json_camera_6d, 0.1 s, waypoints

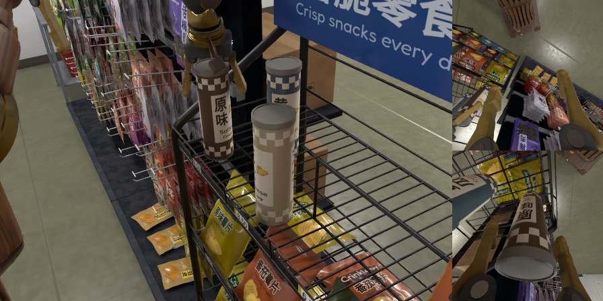R -25 -129 881, 8 66 74, -100 3 8, 100. L -350 -198 797, 6 83 55, -95 -12 29, 100. Camera 533, -7 -83 -55
{"right": {"position": [-0.025, -0.129, 0.881], "rotation": [-0.026, 0.747, -0.664, -0.997, 0.032, 0.075], "gripper": 0.100}, "left": {"position": [-0.350, -0.198, 0.797], "rotation": [-0.305, 0.537, -0.786, -0.950, -0.119, 0.287], "gripper": 0.100}}

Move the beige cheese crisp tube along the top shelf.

{"right": {"position": [-0.028, -0.157, 0.851], "rotation": [-0.028, 0.749, -0.662, -0.997, 0.030, 0.075], "gripper": 0.100}, "left": {"position": [-0.350, -0.197, 0.798], "rotation": [-0.305, 0.538, -0.786, -0.950, -0.119, 0.288], "gripper": 0.100}}
